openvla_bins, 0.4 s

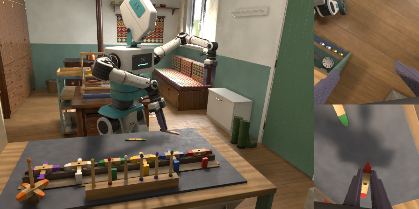R 40 138 1355, 29 94 16, 41 -27 87, 17. L 383 -168 1760, -3 95 31, 58 -23 78, 128. Base. Camera 630, 3 -95 -31

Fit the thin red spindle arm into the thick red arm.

184 144 91 124 223 159 1 128 128 128 128 128 128 255 128 128 128
